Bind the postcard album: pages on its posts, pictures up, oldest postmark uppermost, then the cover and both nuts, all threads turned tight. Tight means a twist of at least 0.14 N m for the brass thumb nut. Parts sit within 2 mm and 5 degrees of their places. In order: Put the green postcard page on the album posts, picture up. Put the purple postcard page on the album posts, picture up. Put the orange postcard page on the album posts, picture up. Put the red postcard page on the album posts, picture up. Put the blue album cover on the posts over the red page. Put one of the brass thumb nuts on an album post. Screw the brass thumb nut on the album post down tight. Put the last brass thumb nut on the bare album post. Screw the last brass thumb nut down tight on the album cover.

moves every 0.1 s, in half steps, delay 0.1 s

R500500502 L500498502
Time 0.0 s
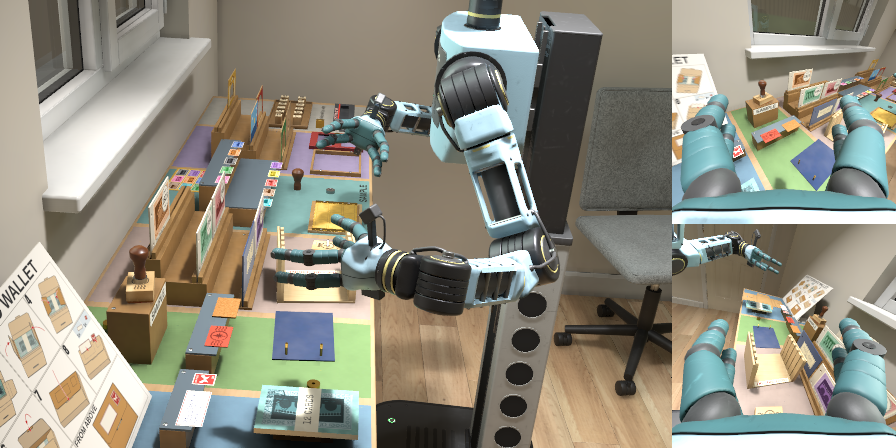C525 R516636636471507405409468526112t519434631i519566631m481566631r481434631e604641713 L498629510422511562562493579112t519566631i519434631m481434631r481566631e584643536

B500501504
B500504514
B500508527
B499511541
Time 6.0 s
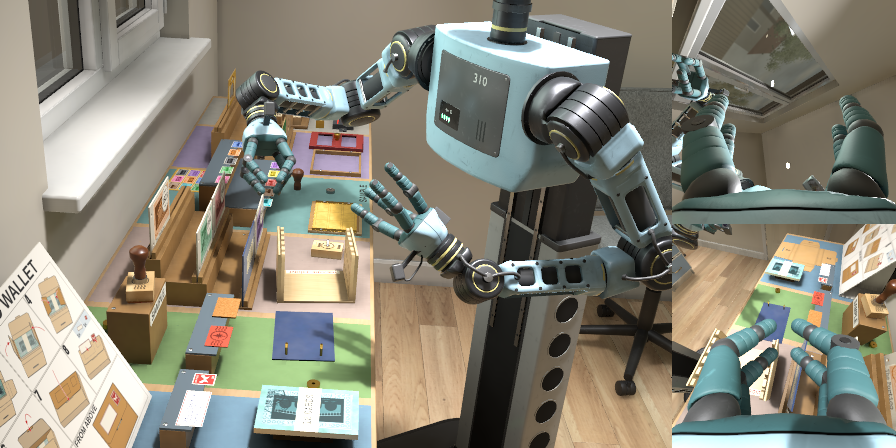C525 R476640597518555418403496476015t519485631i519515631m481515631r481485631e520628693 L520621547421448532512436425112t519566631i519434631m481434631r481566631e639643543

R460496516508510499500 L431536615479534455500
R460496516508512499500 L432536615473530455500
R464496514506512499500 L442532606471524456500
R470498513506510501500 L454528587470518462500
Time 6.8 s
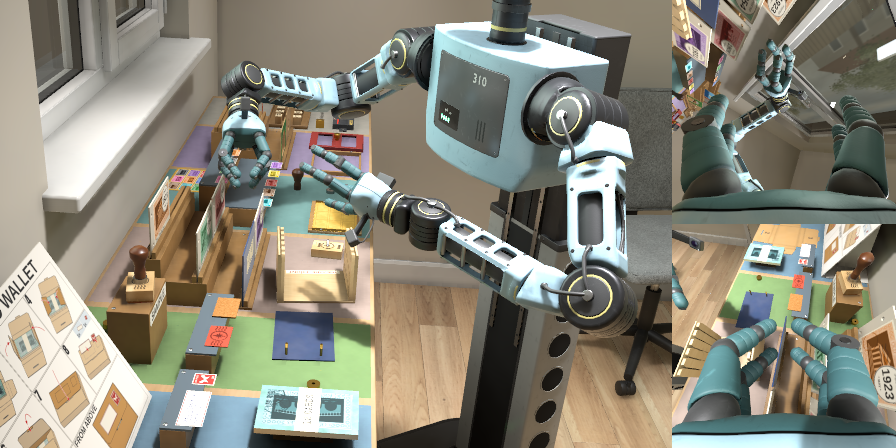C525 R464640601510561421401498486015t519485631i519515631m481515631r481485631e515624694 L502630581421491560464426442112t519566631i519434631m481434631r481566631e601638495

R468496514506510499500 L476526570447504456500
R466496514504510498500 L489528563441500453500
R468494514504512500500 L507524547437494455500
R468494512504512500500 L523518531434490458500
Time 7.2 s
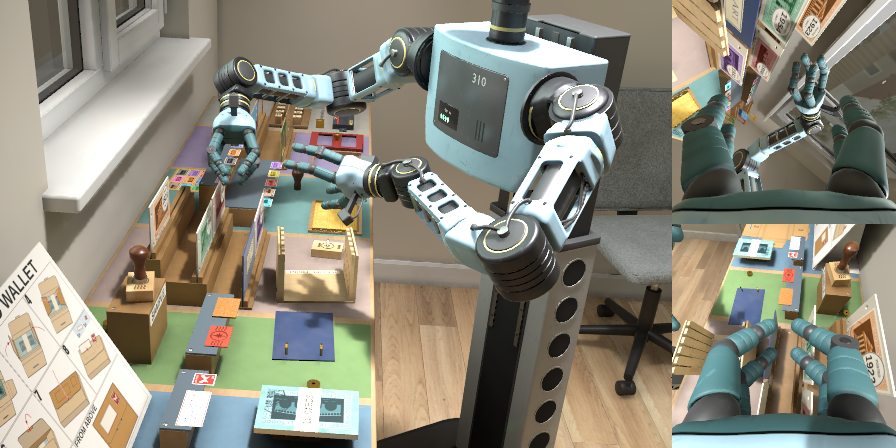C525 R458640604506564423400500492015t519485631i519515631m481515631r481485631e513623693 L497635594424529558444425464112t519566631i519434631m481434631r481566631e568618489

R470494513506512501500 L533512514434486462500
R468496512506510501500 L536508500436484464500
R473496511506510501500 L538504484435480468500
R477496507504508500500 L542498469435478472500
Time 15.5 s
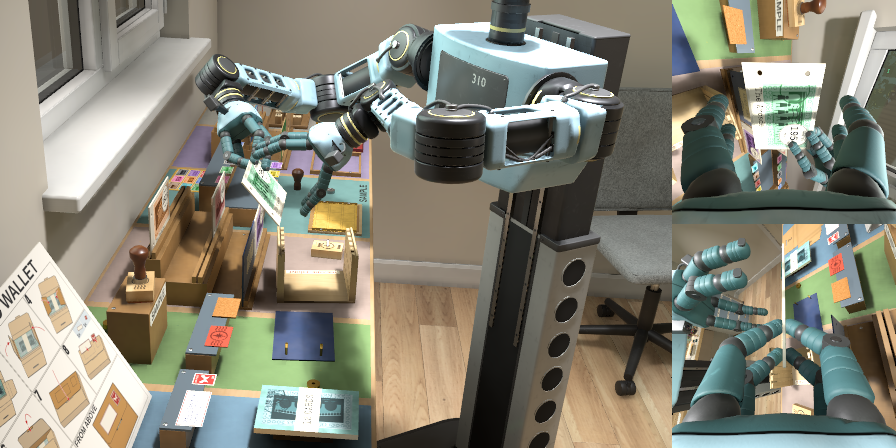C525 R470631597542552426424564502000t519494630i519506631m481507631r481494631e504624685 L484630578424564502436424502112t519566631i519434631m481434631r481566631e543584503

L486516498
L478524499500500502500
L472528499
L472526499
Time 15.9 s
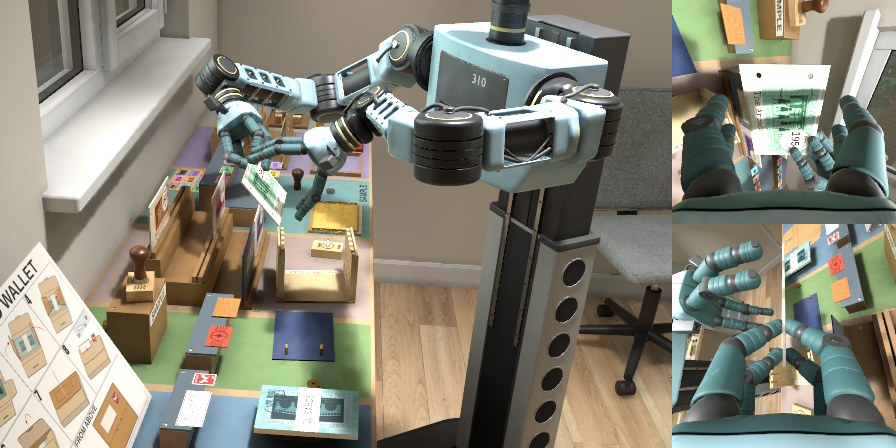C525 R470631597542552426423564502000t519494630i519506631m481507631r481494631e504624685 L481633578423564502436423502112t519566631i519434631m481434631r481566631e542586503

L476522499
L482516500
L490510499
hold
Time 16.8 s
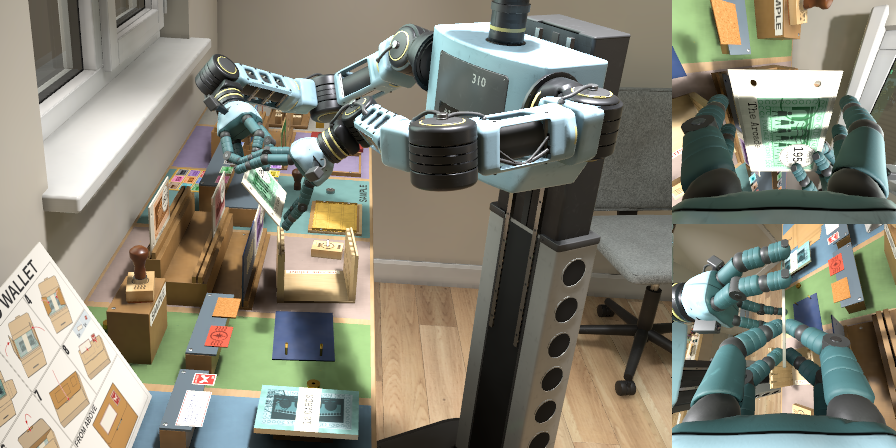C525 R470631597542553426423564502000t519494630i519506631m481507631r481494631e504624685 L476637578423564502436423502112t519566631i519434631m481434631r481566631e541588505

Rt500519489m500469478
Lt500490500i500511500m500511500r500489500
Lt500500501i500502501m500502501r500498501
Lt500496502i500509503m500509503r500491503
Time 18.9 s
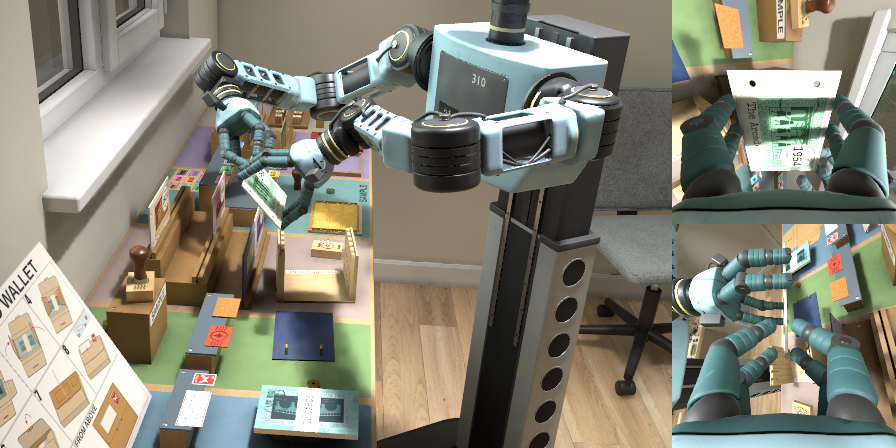C525 R469630599542552426424564502014t519485631i519515631m481515631r481485631e504623685 L476637576424565502435424502098t519557632i519443632m481443632r481557632e542588504

R488490553499500512500 L529546459500498464500
R495512564498502522500 L533554457501498458500
R503534577496502532500 L535558456501498454500
R508546586494502538500 L537560454501496452500
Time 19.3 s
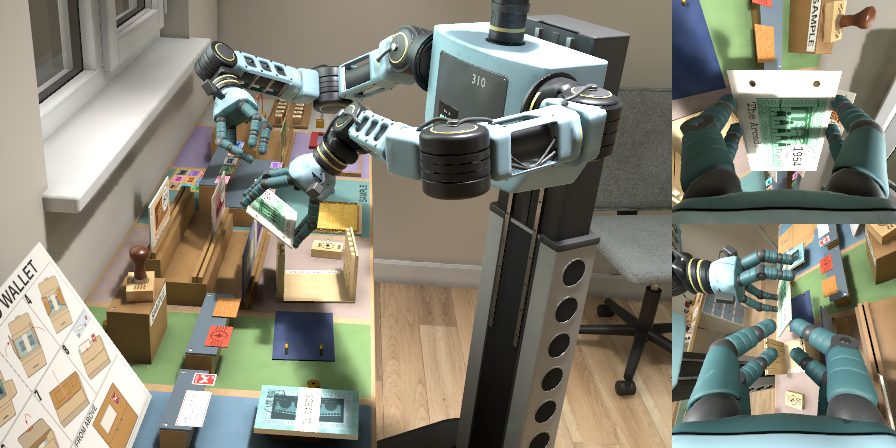C525 R466629609537554425419559502014t519485631i519515631m481515631r481485631e506620690 L481646569439579501421439502098t519557632i519443632m481443632r481557632e545589500

R512552590495502542500 L537562454501496452500
R512556592495502544500 L537562454501496452500
R512558592495502546500 L535562454501498454500
R511558594495502546500 L535562454501498454500
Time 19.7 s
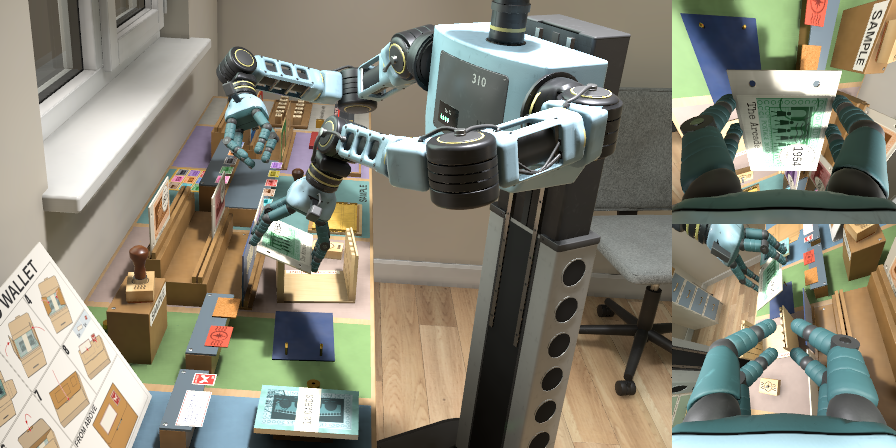C525 R467637623522559422407538502014t519485631i519515631m481515631r481485631e520622698 L487657561463593500407463500098t519557632i519443632m481443632r481557632e547591497

R513558596495504546500 L535564454501498454500
R513560594497504544500 L535564456501498454500
R512562586497504540500 L530570467501498460500
R512562574498502534500 L524574481499498470500
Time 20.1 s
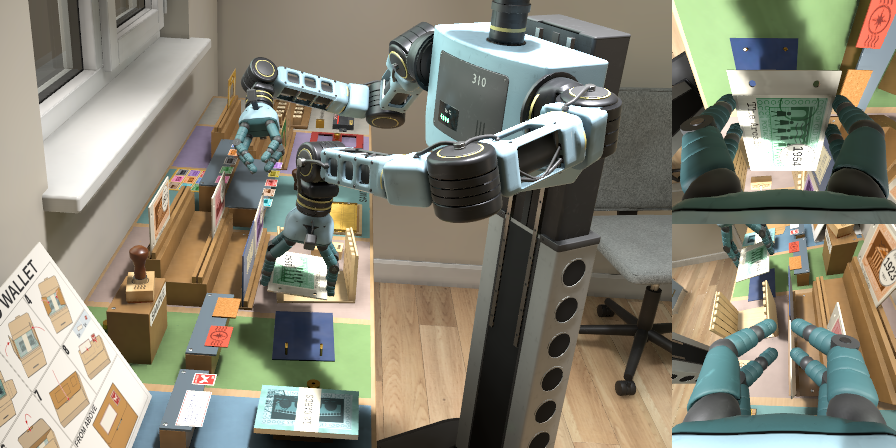C525 R468647639505559420401513503014t519485631i519515631m481515631r481485631e537630698 L493668554489599501401489498098t519557632i519443632m481443632r481557632e548595496

R508558549499502522500 L514572498500498482500
R505552525501500512500 L509564509
R503536508 L505554513
R504522500 L503546512e490518521
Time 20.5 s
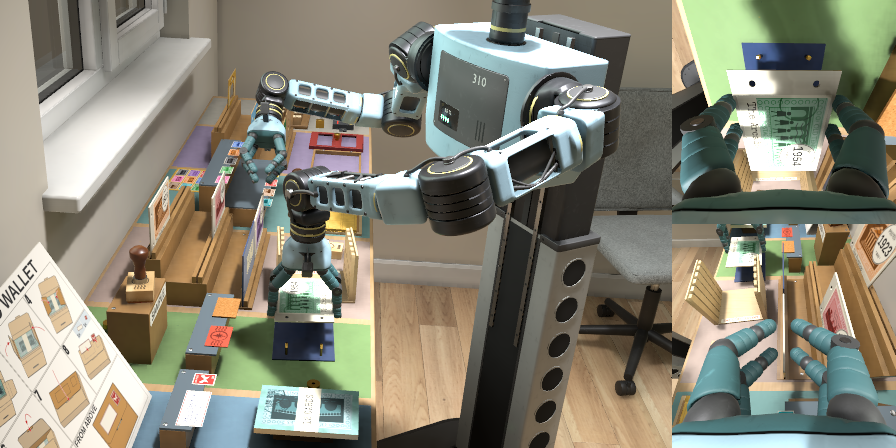C525 R469656647497559419400501504014t519485631i519515631m481515631r481485631e547633696 L496679553500600501400500497098t519557632i519443632m481443632r481557632e547601500

R502510498500500500500 L501530508
L501516506
hold
hold
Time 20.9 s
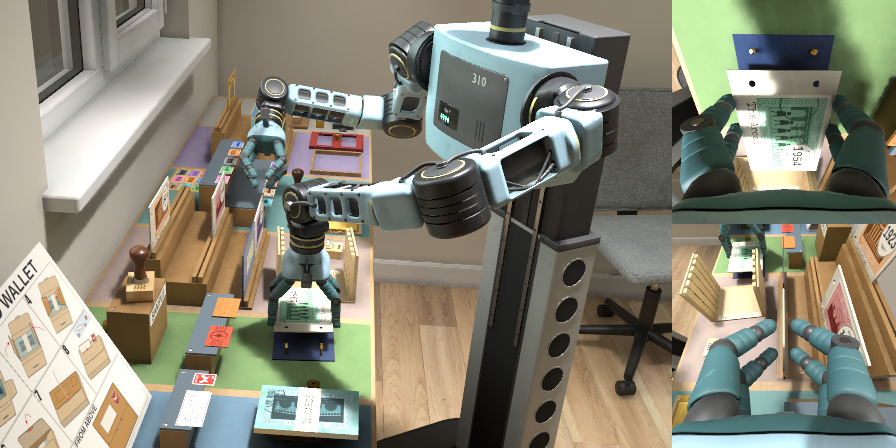C525 R469659647497559419400500504014t519485631i519515631m481515631r481485631e547634695 L496685555500600501400500497098t519557632i519443632m481443632r481557632e546604502

hold
R504512500 L503500490
R504526500 L504500482
R504538498 L505502476
R504542498 L505502476
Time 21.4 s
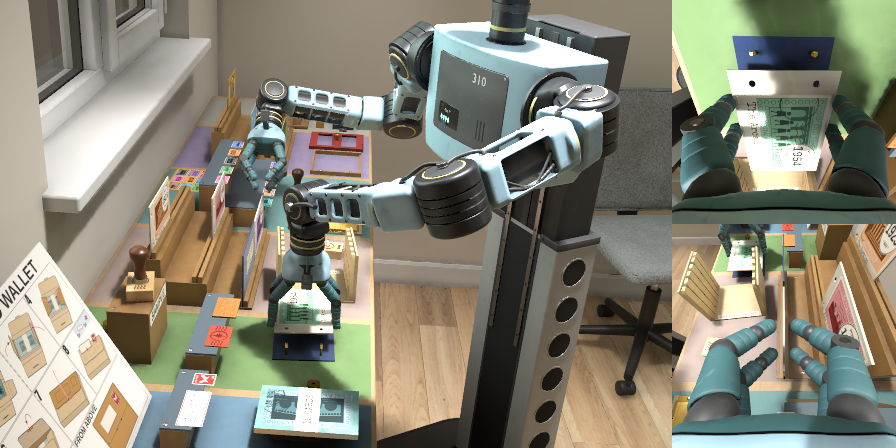C525 R469660647497559419400500504014t519485631i519515631m481515631r481485631e547634695 L496685554500600501400500497098t519557632i519443632m481443632r481557632e546604502

R504544498 L505502476500500502500
R504544500 L505502476
R502544500 L504502480
R502540500 L503502488
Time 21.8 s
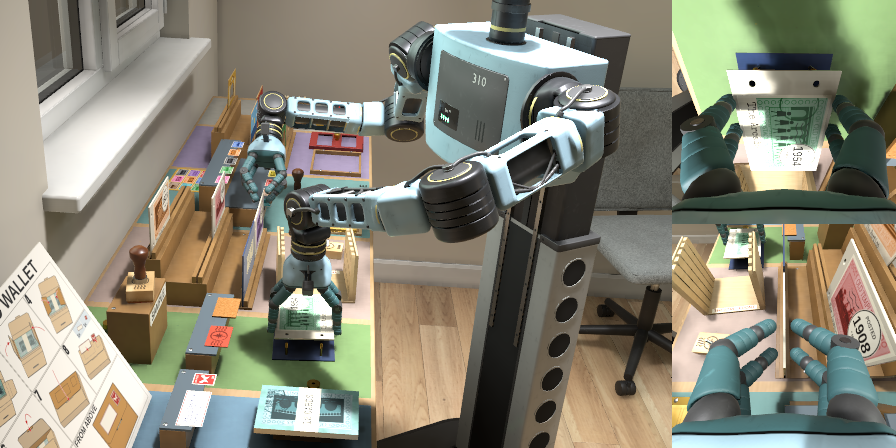C525 R469668647497559419400500504014t519485631i519515631m481515631r481485631e548636694 L496686550499600501400499497098t519557632i519443632m481443632r481557632e548603499

R502528498 L503504494
L502504498
L502504498
L502506498
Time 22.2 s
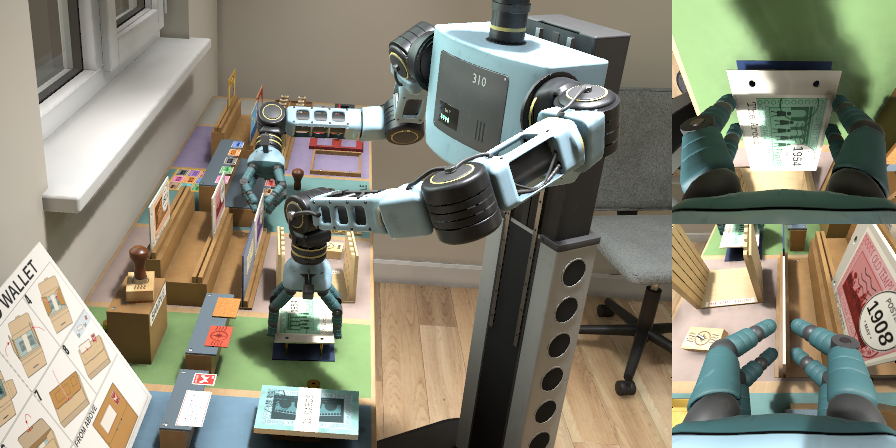C525 R469673647497559419400500504014t519485631i519515631m481515631r481485631e548637692 L496686548499600500400499497098t519557632i519443632m481443632r481557632e548604499

L502506500
L502508500
R502498500 L502508500
L502510500
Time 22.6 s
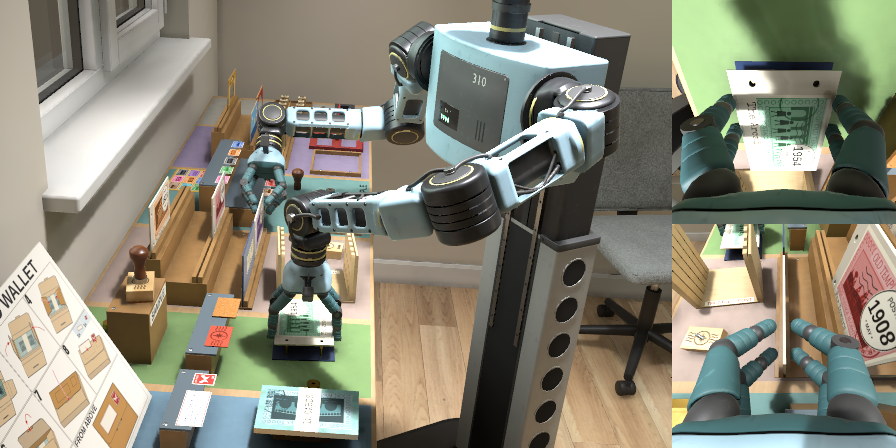C525 R469674647497559419400500504014t519485631i519515631m481515631r481485631e548637692 L496688548499600500400499497098t519557632i519443632m481443632r481557632e548604499

L502512500
L502514500
L502514500
L502512498
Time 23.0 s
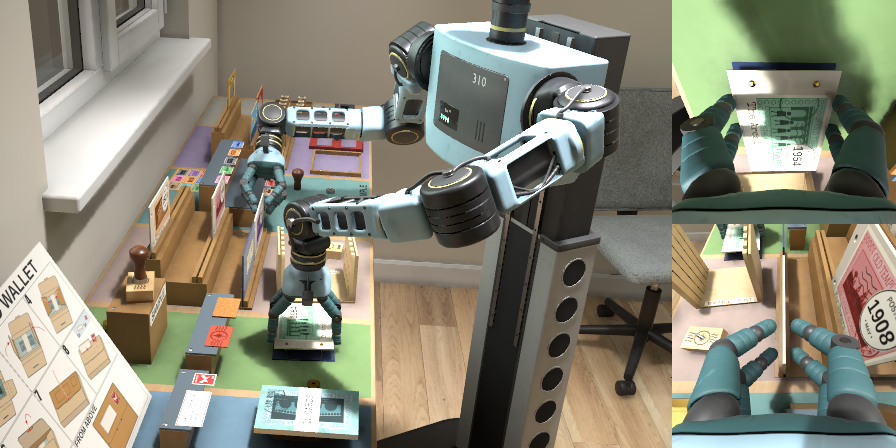C525 R469673647497559419400500504014t519485631i519515631m481515631r481485631e548637692 L496690548499600500400499497098t519557632i519443632m481443632r481557632e548605500

hold
hold
hold
hold
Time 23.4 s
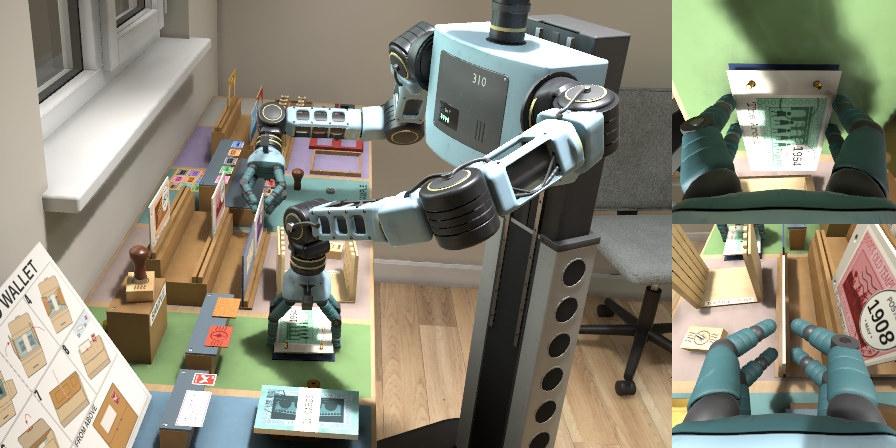C525 R469673647497559419400500504014t519485631i519515631m481515631r481485631e548637692 L496691548499600500400499497098t519557632i519443632m481443632r481557632e548606500

L502502500
L502504500
L502506500
hold
hold
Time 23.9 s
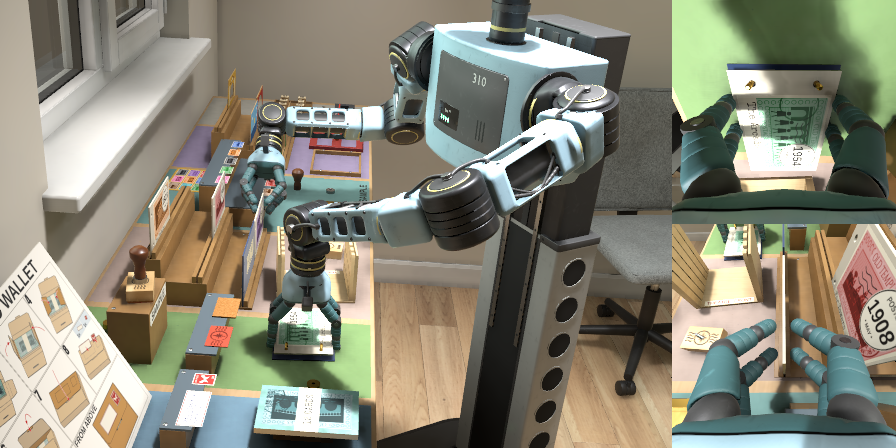C525 R469673647497559419400500504014t519485631i519515631m481515631r481485631e548637692 L496692548499600500400499497098t519557632i519443632m481443632r481557632e548607500

hold
Rt500504501i500495500m500495500r500505500 Lt500496501i500507502m500507502r500493502
Lt500499500i500499500m500499500r500499500
Rt500505500i500495500m500495500r500505500 Lt500502500i500498500m500498500r500502500
Rt500506500i500495500m500495500r500505500 Lt500504500i500496500m500496500r500504500
Rt500506500i500495500m500495500r500505500 Lt500505500r500504500
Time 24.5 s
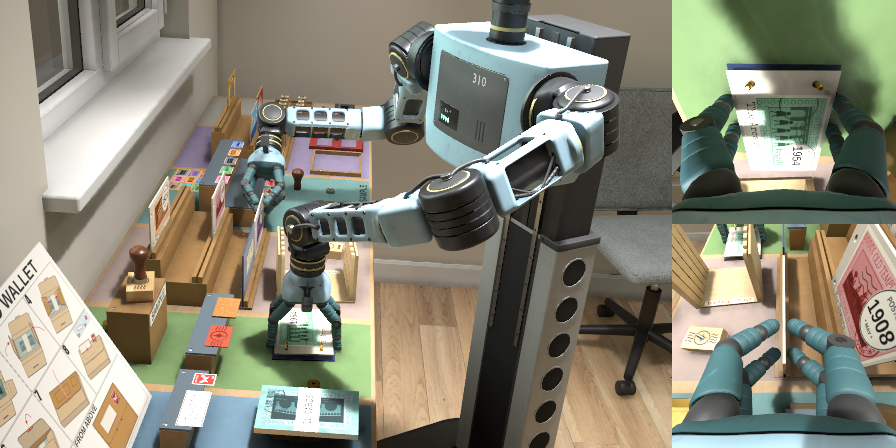C525 R469674647497559419400500504006t519489631i519511631m481511631r481489631e548637692 L496692548499600500400499497101t519558632i519441632m481441632r481558632e548607501

Rt500505500i500495500m500495500r500505500
Rt500504498i500493497m500493497r500507497 Lt500503500i500497500m500497500r500503500
Rt500512493i500480489m500480489r500519490 Lt500503499i500497499m500497499r500503499
Rt500520487i500470479m500470479r500529480 Li500497499m500497499r500503499
Rt500521486i500468477m500468477r500531477
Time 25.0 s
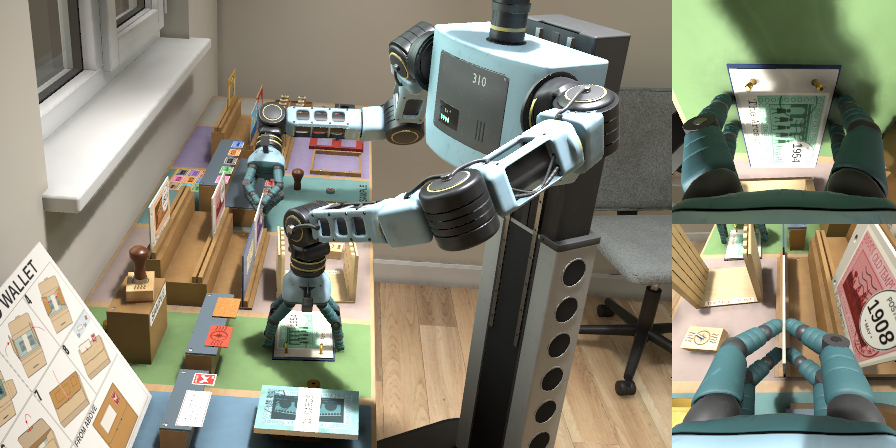C525 R469673647497559419400500504000t519493631i519507631m481507631r481493631e548637692 L496692548499600500400499497111t519564632i519437632m481437632r481563632e548607500

R504492500t500521487i500469478m500469478r500530478 L504488498t500501500i500498500m500498500
R504480500t500520488r500530479 L504468498r500501500
R506464499 L502444502500500504500i500499500m500499500r500501500
R512450499 L499424510499502510500
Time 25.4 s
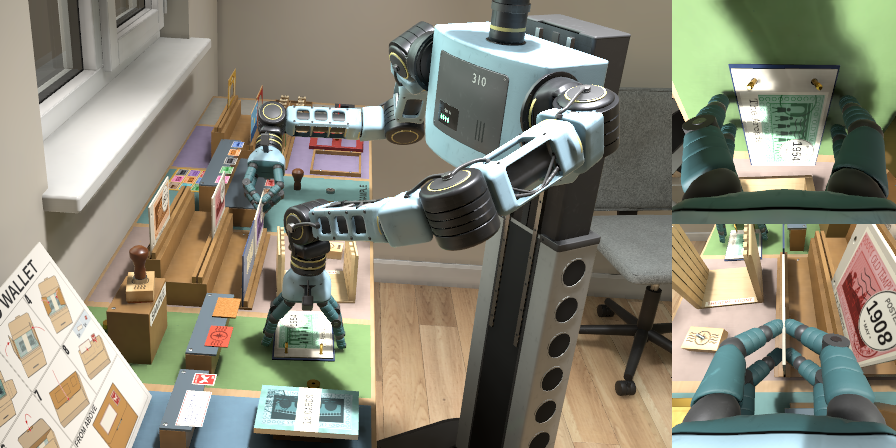C525 R469673647497559419400500504000t519494630i519506631m481506631r481494630e548637693 L496691548499600500400499497112t519566631i519434631m481434631r481565631e548606500

R515438490500500496500 L494412521500502518500
R515428474499500490500 L490406535501502530500e502452482
R512424451498500480500 L487404545500502538500
R508424428497498471500 L484406551499502542500
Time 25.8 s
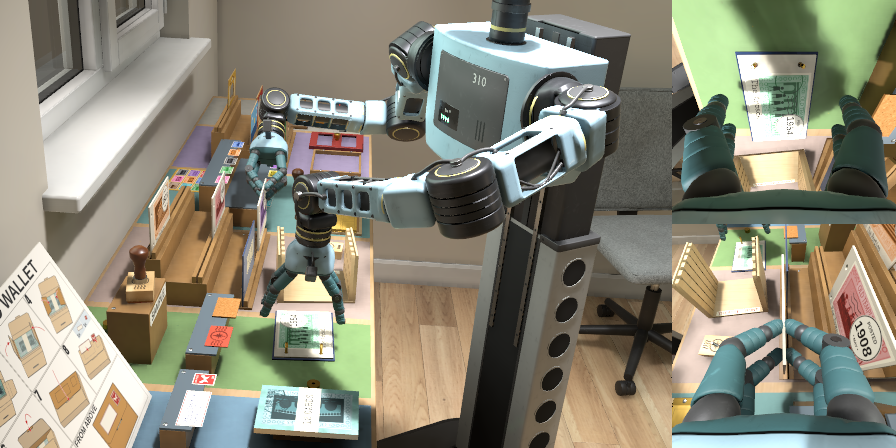C525 R471663646498559419400502504000t519494630i519506631m481506631r481494630e549635694 L495677551490599500401490498112t519566631i519434631m481434631r481566631e549600497

R504428410498498464500 L484406553499502542500
R501432400499500460500 L484406553501504544500
R500434393499500458500 L484406553501504544500
R498436391499500458500 L484406553501504544500
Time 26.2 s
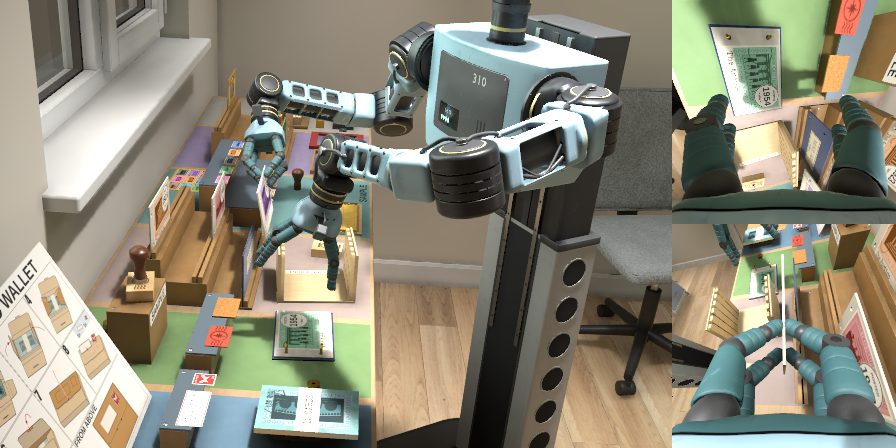C525 R472651632510558419402521503000t519494630i519506631m481506631r481494630e539633696 L491661560466594500406466499112t519566631i519434631m481434631r481566631e548593496

R498438391497500457500 L484406553501502544500
R498438393497500457500 L482406550499502546500
R498442397497500459500 L484410551499502544500
R497446405498500464500 L485416547499502542500
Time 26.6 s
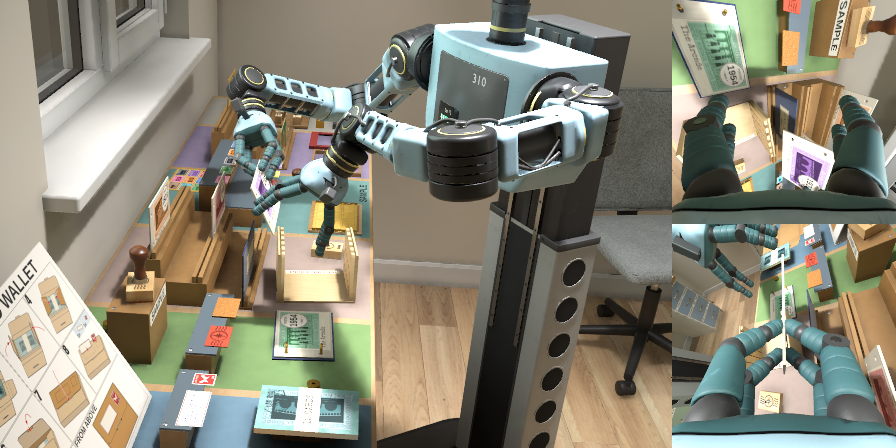C525 R471643616522554419409541503000t519494630i519506631m481506631r481494630e524630694 L488648568446584501416446501112t519566631i519434631m481434631r481566631e546588498

R499454419498500468500 L487428541500502536500
R499462436499502476500 L490442531501502528500
R501474454498502484500 L496460522502502520500
R501484474 L499476512
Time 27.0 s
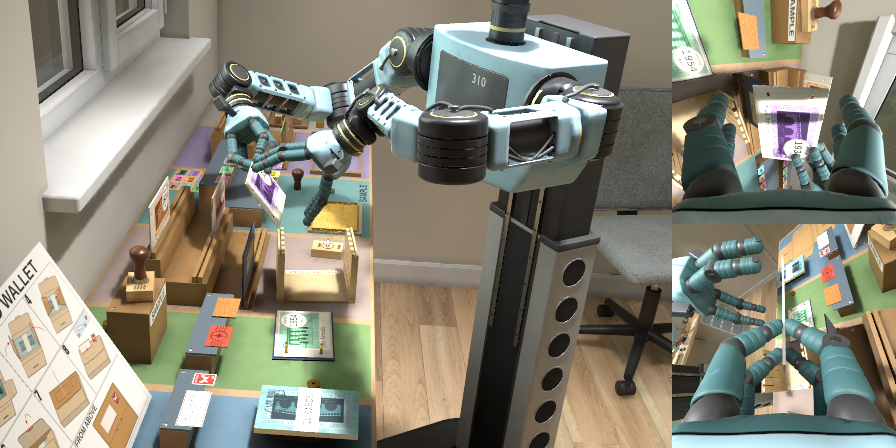C525 R471634602533548419420559502000t519494630i519506631m481506631r481494630e512629688 L485634575428569501431428502112t519566631i519434631m481434631r481566631e543584502

R501492488498500496500 L501488506
L502494502500500502500
R502498498
R502498498
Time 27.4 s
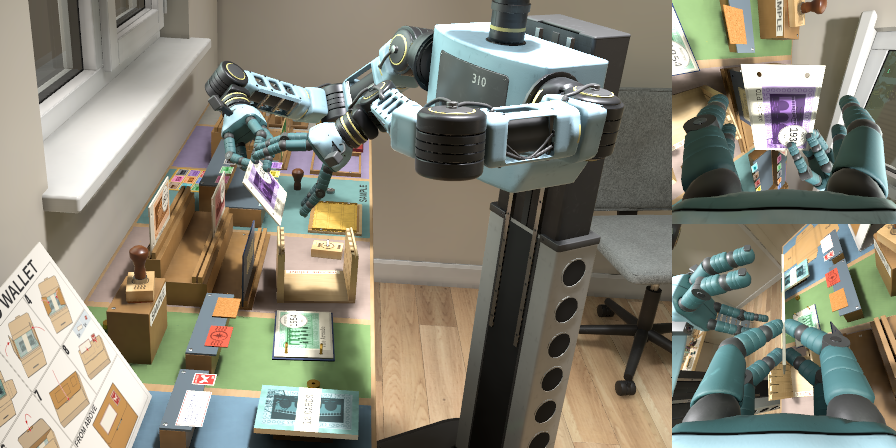C525 R470632597535545418423564502000t519494630i519506631m481506631r481494630e510629685 L484630578424564502436424502112t519566631i519434631m481434631r481566631e543584503

hold
hold
L496506500
L490514499
L480522500498500502500
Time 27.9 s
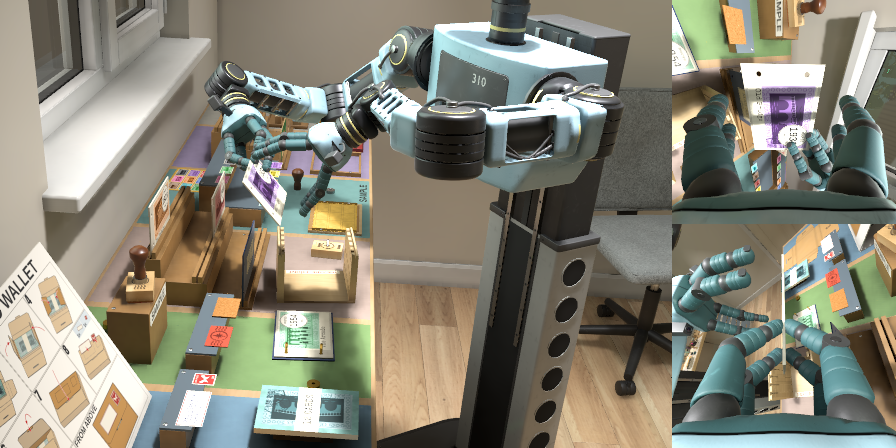C525 R470631597535545418423564502000t519494630i519506631m481506631r481494630e510629685 L484630578424564502436423502112t519566631i519434631m481434631r481566631e543584503

L474526499
L474526501
Rt500519489 L478524499
L482516500
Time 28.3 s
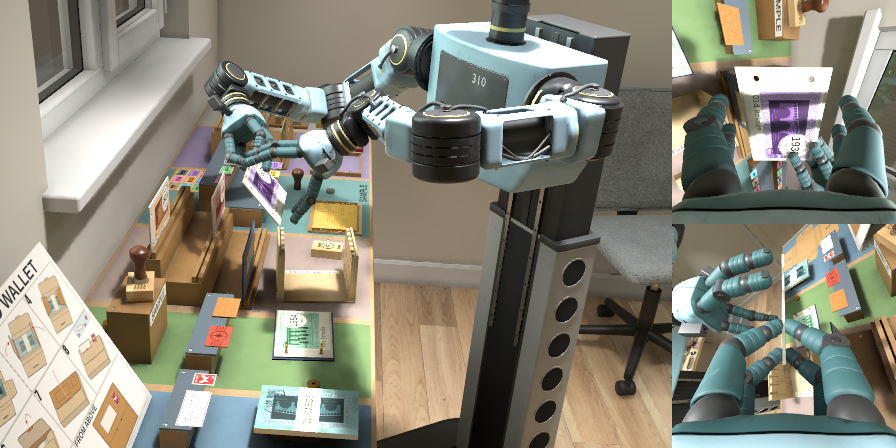C525 R470631597535545418423564502000t519494630i519506631m481506631r481494630e510629685 L479634578423564501436423503112t519566631i519434631m481434631r481566631e542586504

L488512499
hold
hold
hold
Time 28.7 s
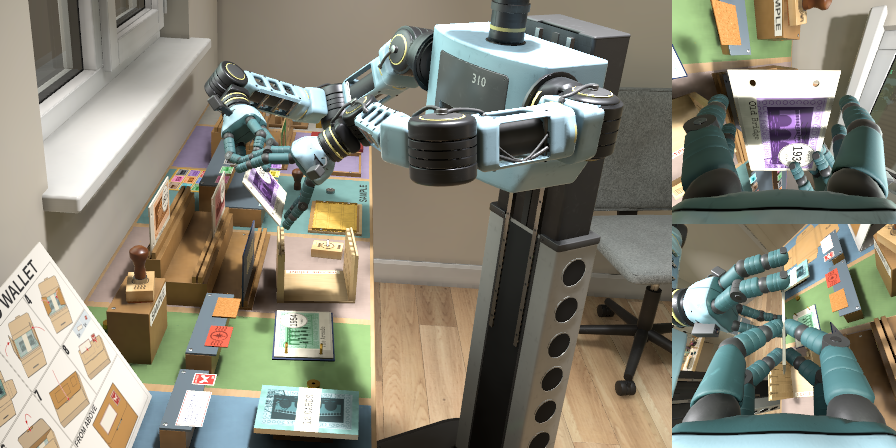C525 R470631597535545418423564502000t519494630i519506631m481506631r481494630e510629685 L477636578423564501436423503112t519566631i519434631m481434631r481566631e541587505

hold
Lt500488500i500512500m500512500r500488500
hold
Lt500490499
Lt500501501i500501501m500500501r500500501
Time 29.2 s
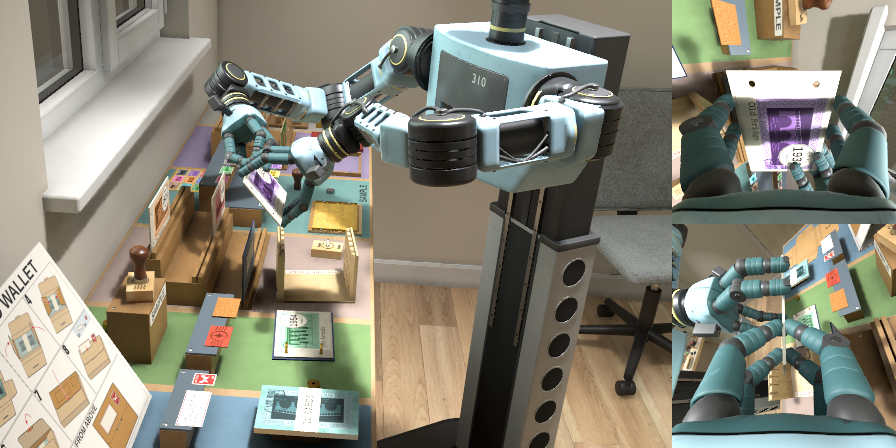C525 R470631597535545418423564502000t519494630i519506631m481506631r481494630e510629685 L476637578423564501436423503099t519557631i519442631m481442632r481558632e541587505

Lt500497502i500508503m500508503r500493503
Lt500492503i500516504m500515504r500485504
Lt500490502i500515503m500515503
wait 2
Rt500510496i500483491m500483491r500517491
Rt500500499i500499500m500500501r500499500
Rt500498500i500502500m500502500r500498500
Rt500496500i500504500m500504500r500496500
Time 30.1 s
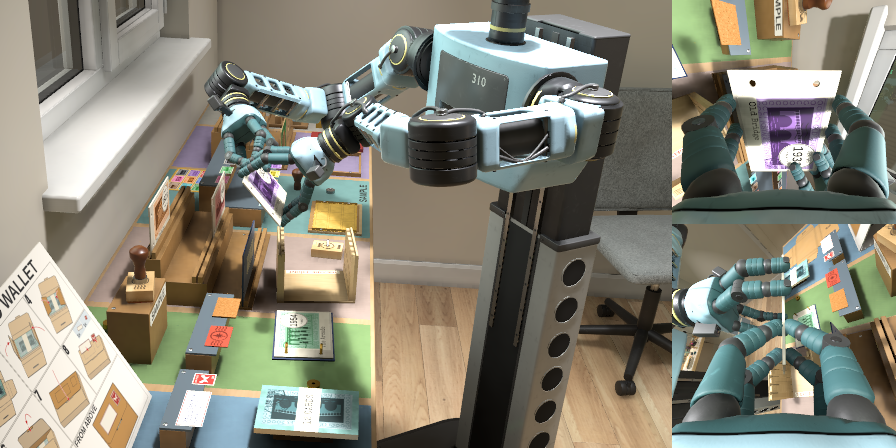C525 R470631597535545418423564502000t519492630i519507631m481507631r481492631e510629685 L476637578423564501436423503098t519557632i519443633m481443633r481557633e541587505

Rt500494500i500507499m500507499r500494499
Rt500493500i500508499m500508499r500494499
Rt500496500i500505500m500505500r500496500
Rm500502500
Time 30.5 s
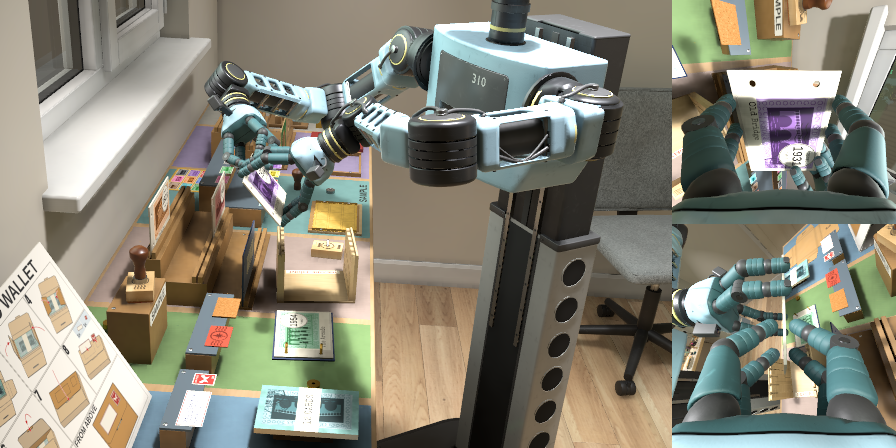C525 R470631597535545418423564502011t519486630i519513631m481513631r481487630e510629685 L476637578423564501436423503098t519557632i519443633m481443633r481557633e541587505

R499494508t500500501 L505500493500498498500
R493484523 L506504481500498496500
R486476539 L512514469499498488500
R479472546500500502500 L518528464501500478500
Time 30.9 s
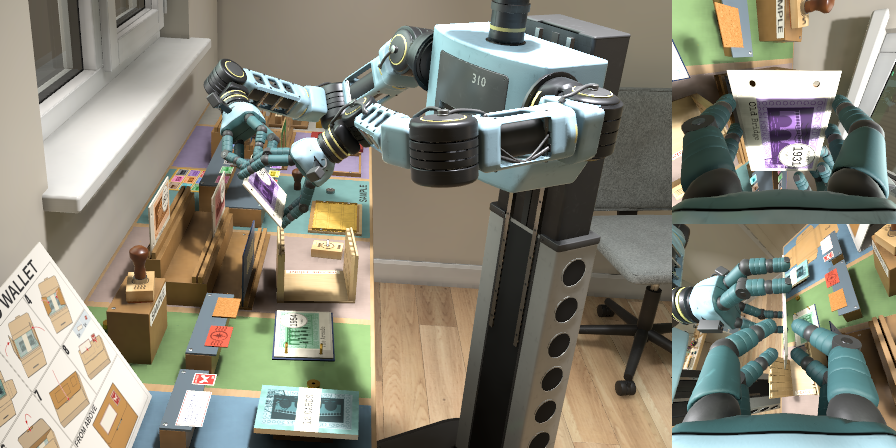C525 R469630599535545418423564502015t519485631i519516631m481515631r481485631e510629686 L477637576424565501435424502098t519557632i519443633m481443633r481557633e541587505

R465478542501500510500 L525542461502500468500
R444488530501500522500 L531552455500498462500
R426498516502500534500 L534560452501496456500
R413504508501500544500 L536562450501496454500
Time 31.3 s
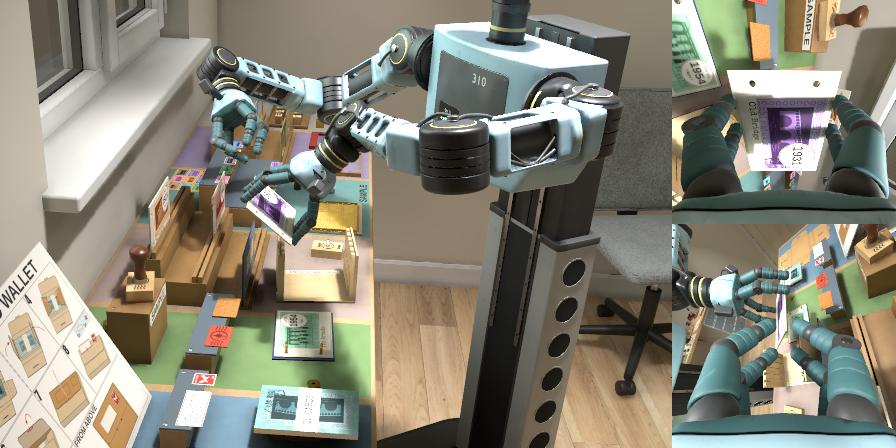C525 R462627606532548418419558502015t519485631i519516631m481515631r481485631e508626687 L481645570437578500422437502098t519557632i519443633m481443633r481557633e544588500

R407506505501502548500 L536564450501496452500
R403506505502502551500 L538564450501498452500
R403508507502502551500 L538564450501498454500
R403508505502502551500 L536564450501498454500
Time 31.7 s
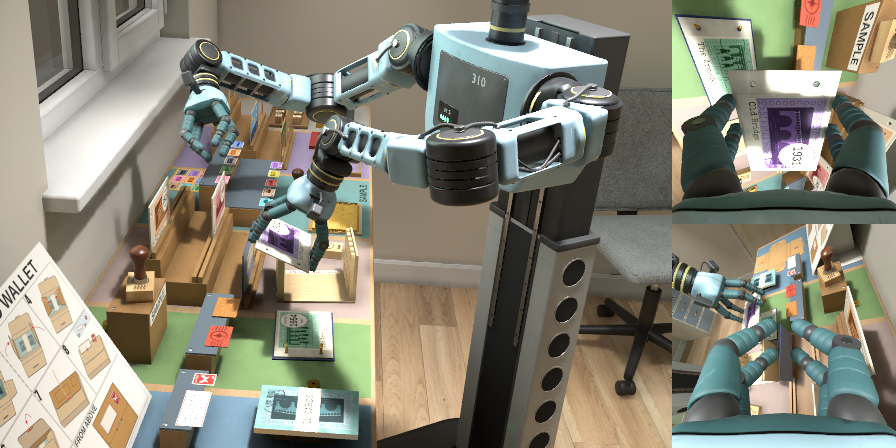C525 R446629607518555418406535503015t519485631i519516631m481515631r481485631e502623683 L487656561460592500408460500098t519557632i519443633m481443633r481557633e547590497

R405510505502502551500 L536564450501496454500
R409514504502502549500 L536564450501496452500
R427524504501502540500 L533568457501498458500
R455534503 L527574473502498466500
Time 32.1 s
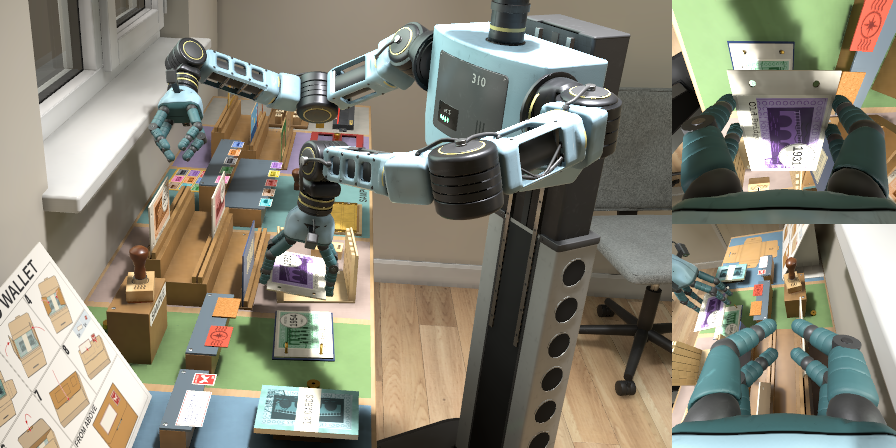C525 R430631608502559419400508503015t519485631i519516631m481515631r481485631e498622679 L493667553486599500401486498098t519557632i519443633m481443633r481557633e548594496

R480536502 L519576488501498476500e487532523
R496528500 L512568503
R500516498 L507558511
L502550514
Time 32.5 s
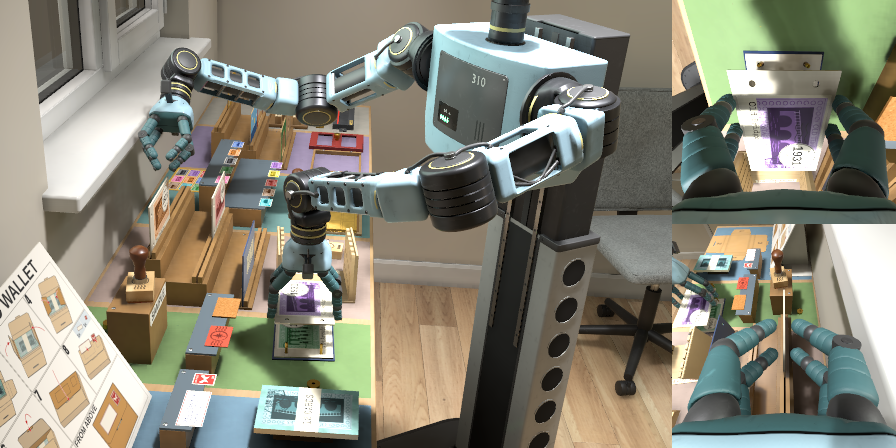C525 R425636609497559419400501504015t519485631i519516631m481515631r481485631e497623677 L496680551500600500400500497098t519557632i519443633m481443633r481557633e547599499

L503538510
L503524506
R504498500500500502500
hold
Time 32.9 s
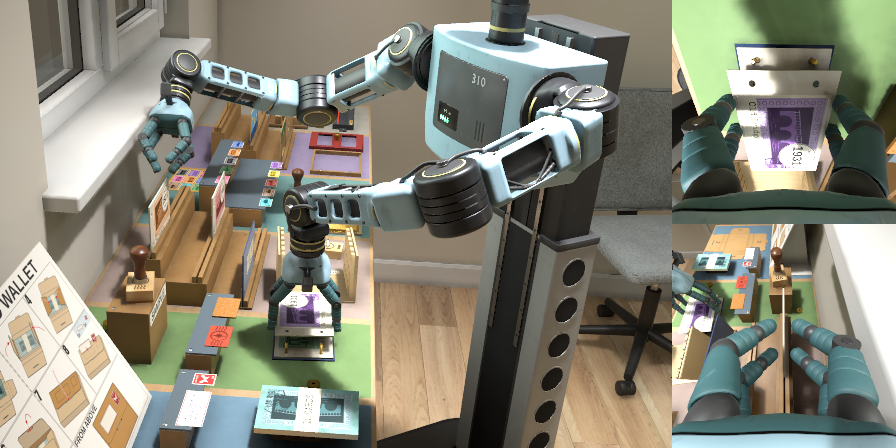C525 R425637609497559419400501504015t519485631i519516631m481515631r481485631e497623677 L496686553500600500400500497098t519557632i519443633m481443633r481557633e546603501

L502500500
hold
hold
R504512498 L503500490
R504528498 L504500482500502500500
